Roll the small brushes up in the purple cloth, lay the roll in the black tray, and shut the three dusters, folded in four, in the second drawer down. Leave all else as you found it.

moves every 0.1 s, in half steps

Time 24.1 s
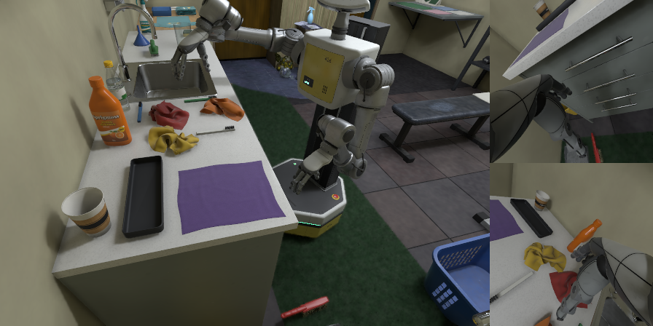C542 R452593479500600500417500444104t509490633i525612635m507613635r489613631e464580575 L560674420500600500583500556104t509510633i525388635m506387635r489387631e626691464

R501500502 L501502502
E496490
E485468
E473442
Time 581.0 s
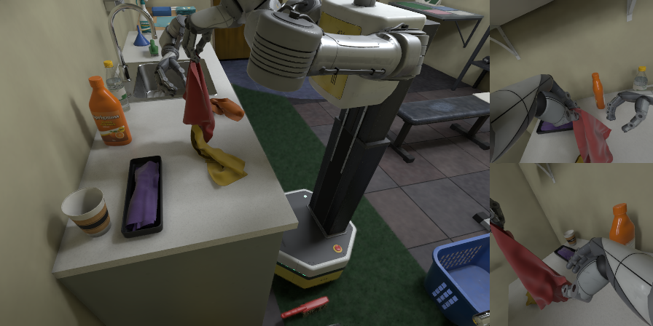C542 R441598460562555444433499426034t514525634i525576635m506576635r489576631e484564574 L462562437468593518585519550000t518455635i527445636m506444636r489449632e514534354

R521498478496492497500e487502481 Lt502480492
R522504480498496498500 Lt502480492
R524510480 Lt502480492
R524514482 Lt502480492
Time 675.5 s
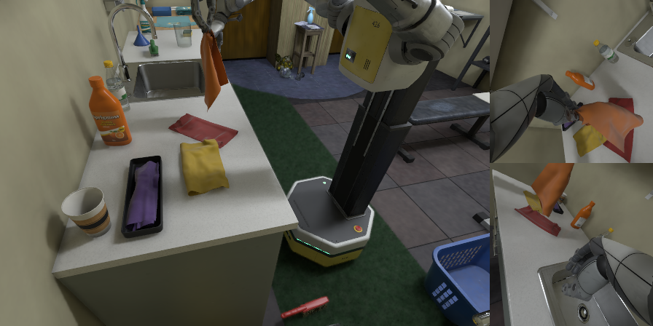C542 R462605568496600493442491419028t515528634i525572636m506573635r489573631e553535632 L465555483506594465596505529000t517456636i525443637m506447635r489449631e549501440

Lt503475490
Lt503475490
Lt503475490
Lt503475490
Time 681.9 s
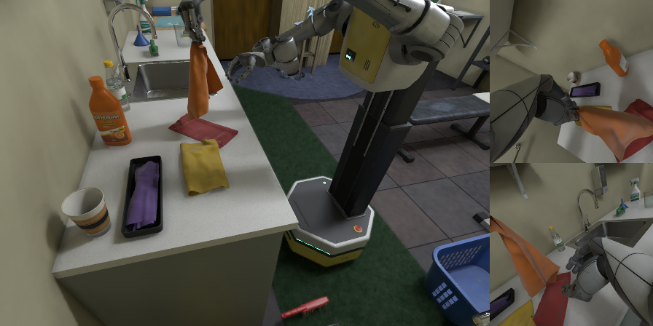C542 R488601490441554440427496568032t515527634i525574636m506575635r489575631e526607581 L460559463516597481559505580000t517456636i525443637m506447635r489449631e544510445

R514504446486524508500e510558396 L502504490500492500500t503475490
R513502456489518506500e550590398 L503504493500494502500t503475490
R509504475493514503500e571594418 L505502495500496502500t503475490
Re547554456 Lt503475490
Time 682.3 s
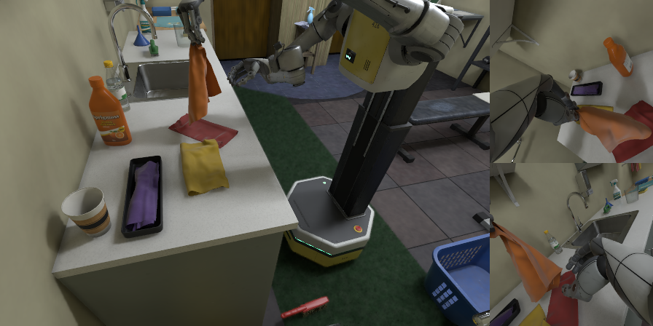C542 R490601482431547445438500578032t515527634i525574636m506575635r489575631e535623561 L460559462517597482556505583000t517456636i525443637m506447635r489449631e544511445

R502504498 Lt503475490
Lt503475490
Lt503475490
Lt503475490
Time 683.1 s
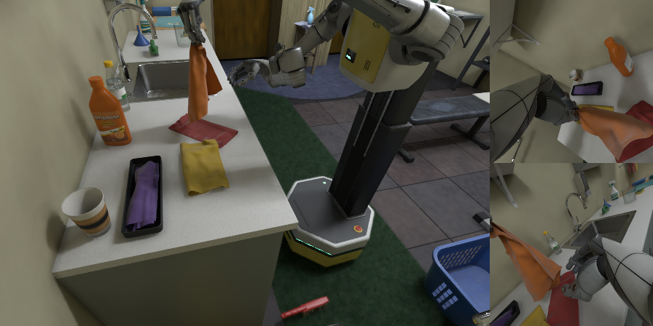C542 R490601481430547446439499579032t515527634i525574636m506575635r489575631e537625560 L460559462517597482556506583000t517456636i525443637m506447635r489449631e544511445

Lt503475490
Lt503475490
Lt503475490
Lt503475490
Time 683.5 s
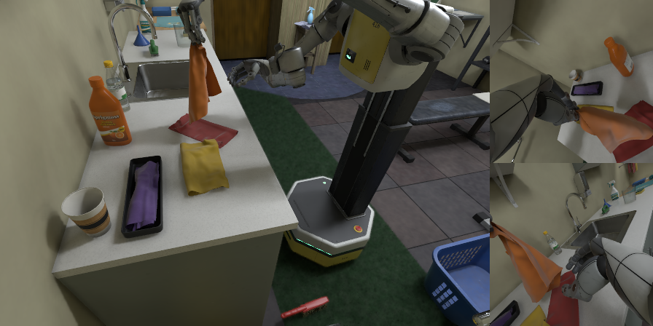C542 R490601481430547446438499579032t515527634i525574636m506575635r489575631e537625560 L460559462517597482556506583000t517456636i525443637m506447635r489449631e544511445

Lt503475490
Lt503475490
Lt503475490
Lt503475490
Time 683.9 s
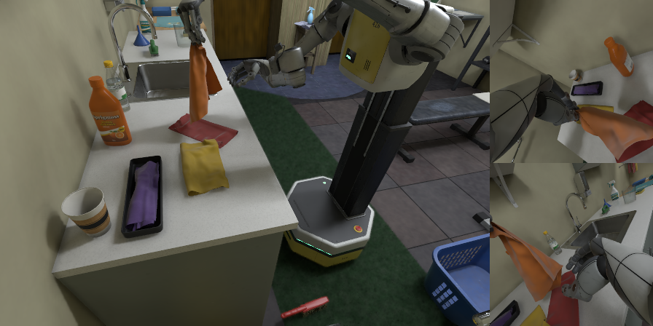C542 R490601481430547446438499579032t515527634i525574636m506575635r489575631e537625560 L460559462517597482556506583000t517456636i525443637m506447635r489449631e544511445

Lt503475490
Lt503475490
Lt503475490
Lt503475490
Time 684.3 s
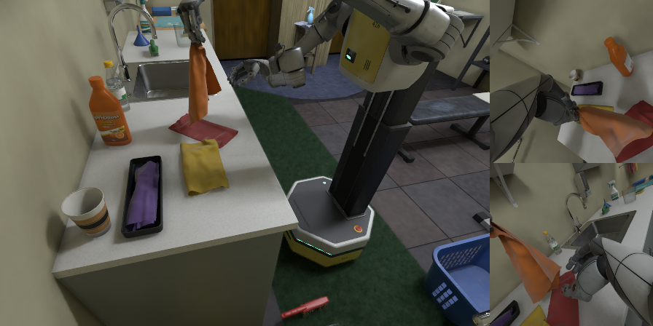C542 R490601481430547446438499579032t515527634i525574636m506575635r489575631e537625560 L460559462517597482556506583000t517456636i525443637m506447635r489449631e544511445

Lt503475490
Lt503475490
Lt503475490
Lt503475490
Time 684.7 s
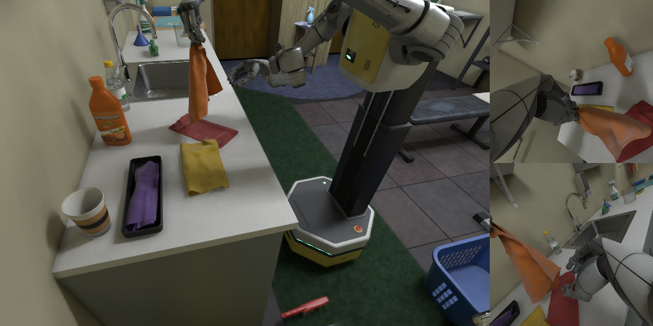C542 R490601481430547446438499579032t515527634i525574636m506575635r489575631e537625560 L460559462517597482556506583000t517456636i525443637m506447635r489449631e544511445

Lt503475490
Lt503475490
Lt503475490
Lt503475490
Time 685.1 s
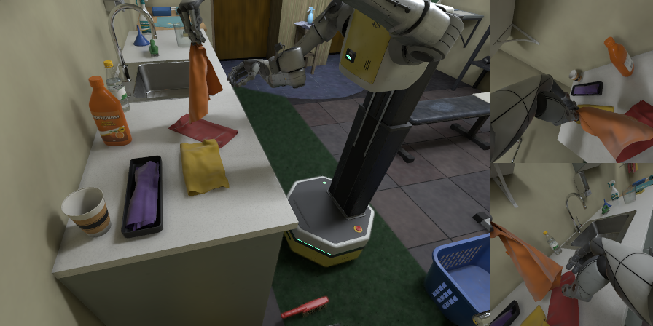C542 R490601481430547446438499579032t515527634i525574636m506575635r489575631e537625560 L460559462517597482556506583000t517456636i525443637m506447635r489449631e544511445

Lt503475490
Lt503475490
Lt503475490
Lt503475490
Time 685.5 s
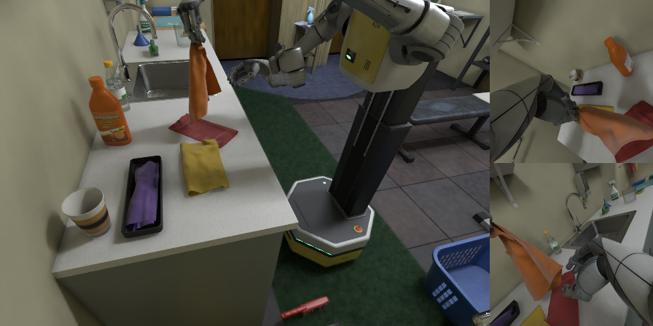C542 R490601481430547446438499579032t515527634i525574636m506575635r489575631e537625560 L460559462517597482556506583000t517456636i525443637m506447635r489449631e544511445

Lt503475490
Lt503475490
Lt503475490
Lt503475490
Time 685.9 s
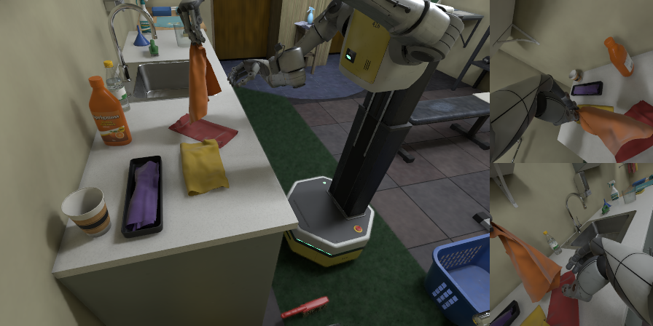C542 R490601481430547446438499579032t515527634i525574636m506575635r489575631e537625560 L460559462517597482556506583000t517456636i525443637m506447635r489449631e544511445

Lt503475490
Lt503475490
Lt503475490
Lt503475490
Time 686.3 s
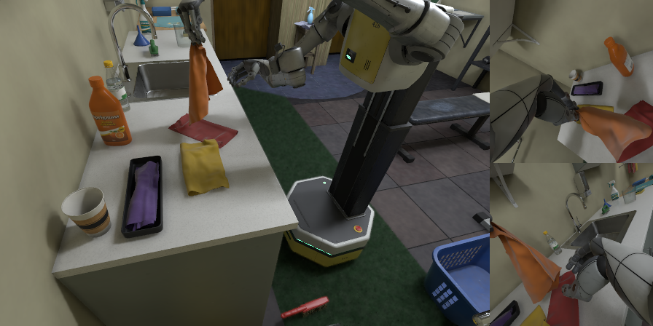C542 R490601481430547446438499579032t515527634i525574636m506575635r489575631e537625560 L460559462517597482556506583000t517456636i525443637m506447635r489449631e544511445

Lt503475490
Lt503475490
Lt503475490
Lt503475490
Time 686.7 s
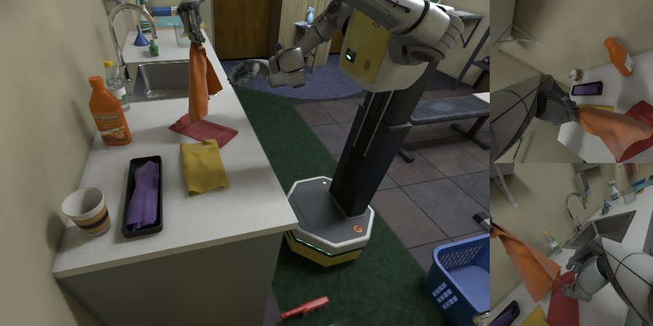C542 R490601481430547446438499579032t515527634i525574636m506575635r489575631e537625560 L460559462517597482556506583000t517456636i525443637m506447635r489449631e544511445

Lt503475490
Lt503475490
Lt503475490
Lt503475490
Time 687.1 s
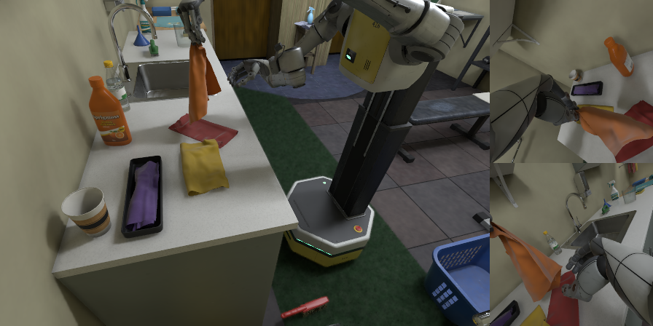C542 R490601481430547446438499579032t515527634i525574636m506575635r489575631e537625560 L460559462517597482556506583000t517456636i525443637m506447635r489449631e544511445

Lt503475490
Lt503475490
Lt503475490
Lt503475490
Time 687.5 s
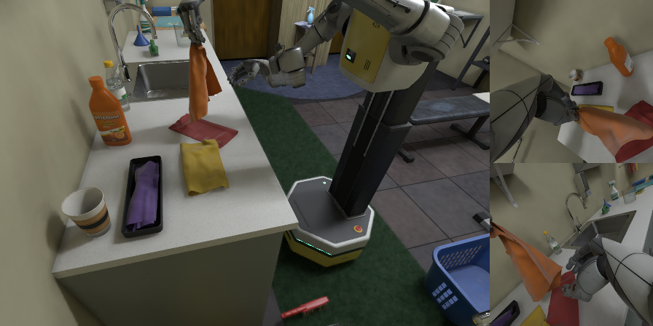C542 R490601481430547446438499579032t515527634i525574636m506575635r489575631e537625560 L460559462517597482556506583000t517456636i525443637m506447635r489449631e544511445

Lt503475490
Lt503475490
Lt503475490
Lt503475490
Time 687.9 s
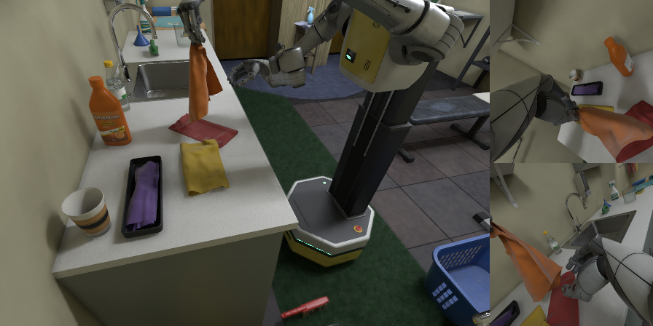C542 R490601481430547446438499579032t515527634i525574636m506575635r489575631e537625560 L460559462517597482556506583000t517456636i525443637m506447635r489449631e544511445

Lt503475490
Lt503475490
Lt503475490
Lt503475490
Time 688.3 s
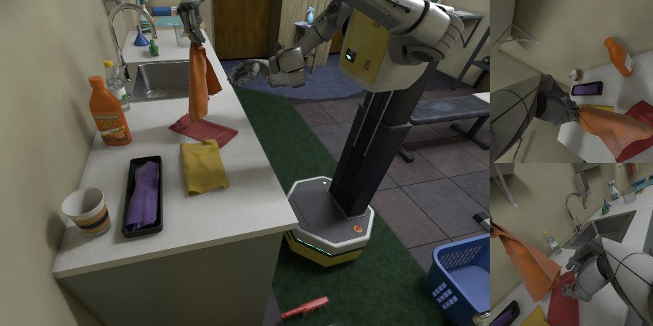C542 R490601481430547446438499579032t515527634i525574636m506575635r489575631e537625560 L460559462517597482556506583000t517456636i525443637m506447635r489449631e544511445

Lt503475490
Lt503475490
Lt503475490
Lt503475490
R501500496 Lt503475490
R498502491500502500500e501502486 Lt503475490
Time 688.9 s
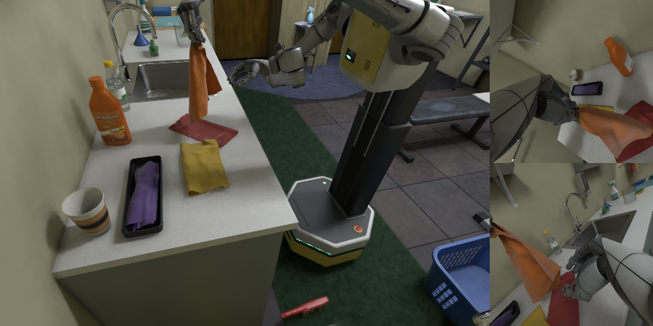C542 R490601481430547446439499579032t515527634i525574636m506575635r489575631e537625560 L460559462517597482556506583000t517456636i525443637m506447635r489449631e544511445

R492502486500504502500e507510473 Lt503475490
R485502481500508502500e515516462 Lt503475490
R482502476500508502500e519516453 Lt503475490
R481502474499508504500e520516451 Lt503475490
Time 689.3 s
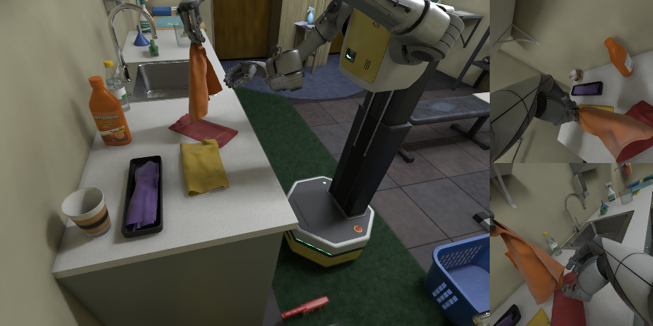C542 R486601477427546449442499582032t515527634i525574636m506575635r489575631e540628553 L460559462517597482556506583000t517456636i525443637m506447635r489449631e544511445

R480504476499508504500e520516451 Lt503475490
R480504478497510504500e517510454 Lt503475490
R479504482498508502500e505500464 Lt503475490
R476504485500506502500e492492478 Lt503475490
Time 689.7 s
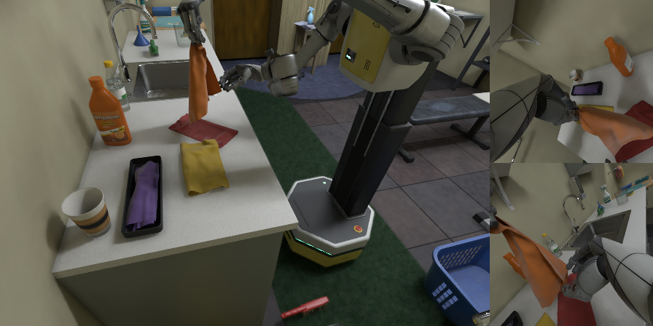C542 R481602473424544453447499585032t515527634i525574636m506575635r489575631e544631544 L460559462517597482556506583000t517456636i525443637m506447635r489449631e544511445

R474504489500504502500 Lt503475490
R473506491500504500500 Lt503475490
R475506493500504500500 Lt503475490
R481504494 Lt503475490
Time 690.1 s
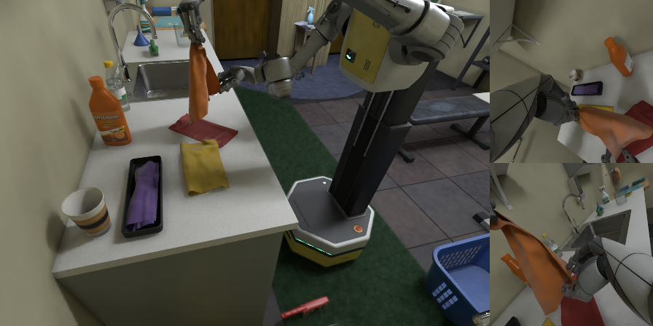C542 R475603471422544456450499587032t515527634i525574636m506575635r489575631e542630541 L460559462517597482556506583000t517456636i525443637m506447635r489449631e544511445

R489502496 Lt503475490
R496502497 Lt503475490
Lt503475490
Lt503475490
Lt503475490
Lt503475490
Lt503475490
Lt503475490
Lt503475490
Lt503475490
Lt503475490
Lt503475490
Lt503475490
Rt500501500i500498500m500499500r500499500 Lt503475490
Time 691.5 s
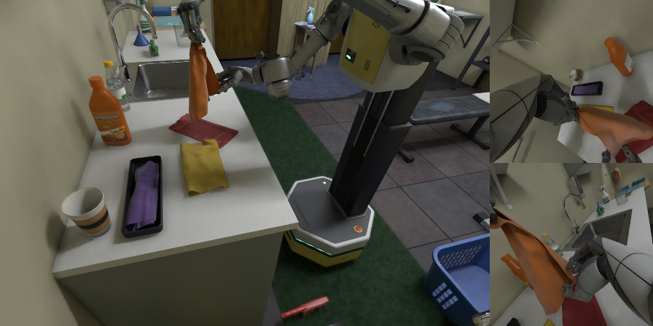C542 R473603471422544456450499587032t515527634i525574636m506575635r489575631e542629541 L460559462517597482556505583000t517456636i525443637m506447635r489449631e544511445

Rt501505500i500495500m500495500r500496500 Lt503475490
Ri500494500r500495500 Lt503475490
Rt501505500i500494500m500495500r500495500 Lt503475490
Rt501504500i500494500m500495500r500495500 Lt503475490
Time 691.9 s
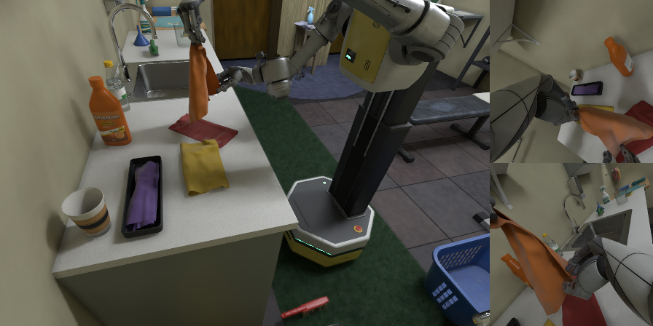C542 R473603471422544456450499587020t516532634i525568636m506569635r489570631e542629541 L460559462517597482556505583000t517456636i525443637m506447635r489449631e544511445

Ri500494500m500495500r500495500 Lt503475490
Rt501503500i500494500m500495500r500495500 Lt503475490
Rt501504500i500494500m500495500r500495500 Lt503475490
Ri500494500m500495500r500495500 Lt503475490
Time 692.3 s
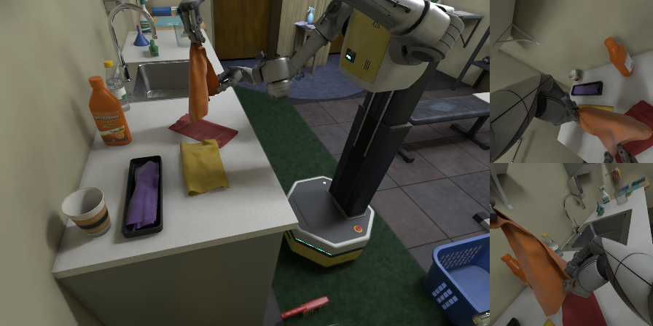C542 R473603471422544456450499587009t516536634i525560636m506563636r489563631e542629541 L460559462517597482556505583000t517456636i525443637m506447635r489449631e544511445

Rt501504501i500494500m500495500r500495500 Lt503475490
Rt501504500i500493499m500494499r500495500 Lt503475490
Rt501505500i500493499m500494500r500495500 Lt503475490
Rt501506500m500495500r500495500 Lt503475490
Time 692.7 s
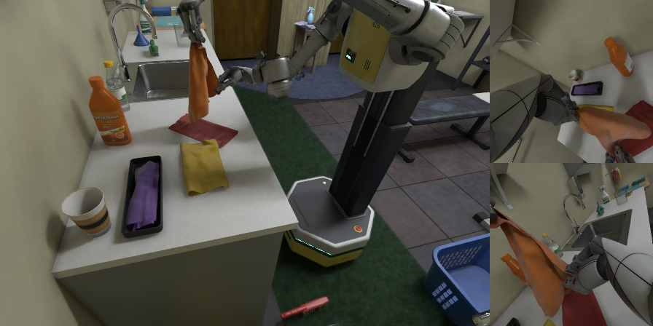C542 R473603471422544456450499587000t517539635i526554636m506556636r489557631e542629541 L460559462517597482556505583000t517456636i525443637m506447635r489449631e544511445

Rm500495500r500495500 Lt503475490
Rt501505499i499497499m500498499r500495500 Lt503475490
Rt502514496i498493498m500496498 Lt503475490
Rt503521492i497489495m499493496 Lt503475490
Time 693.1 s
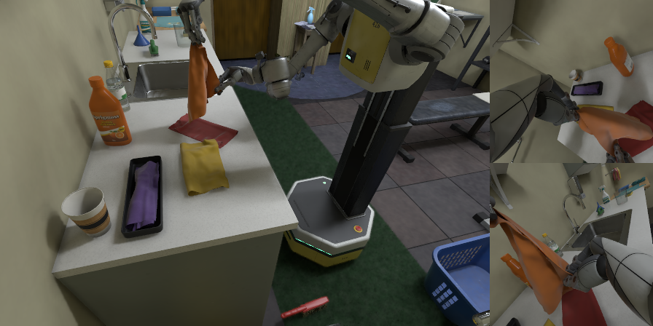C542 R473603471422544456450499587000t517541635i526553635m507554636r489552631e542629541 L460559462517597482556505583000t517456636i525443637m506447635r489449631e544511445

Rt503524490i496487494m499492496 Lt503475490
Rt503523491 Lt503475490
Rt502522491m500493497 Lt503475490
Rt502522491i495487495 Lt503475490
